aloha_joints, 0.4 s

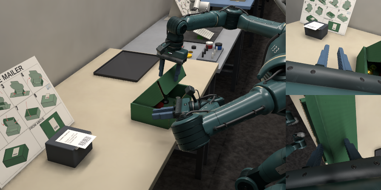R joints 97 11 -90 79 91 -89 -23, 510 9 167, 13 2 -99, 99 2 13, 55. L joints 70 50 -106 135 -15 -108 104, 455 233 120, 92 34 -20, 34 -94 -5, 23. Torso joints 339. Base. Camera -5 1198 752, 42 -78 -46, -88 -47 -1
[1.226, 0.868, -1.856, 2.353, -0.264, -1.877, 1.815, 0.21, 1.702, 0.189, -1.564, 1.379, 1.583, -1.557, -0.397, 0.50, 0.339, 0.000, 0.000, 0.000]

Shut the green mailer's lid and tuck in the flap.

[1.340, 1.114, -2.048, 2.272, -0.494, -1.484, 1.536, 0.24, 1.692, 0.262, -1.652, 1.686, 1.315, -1.435, -0.134, 0.50, 0.339, 0.000, 0.000, 0.000]
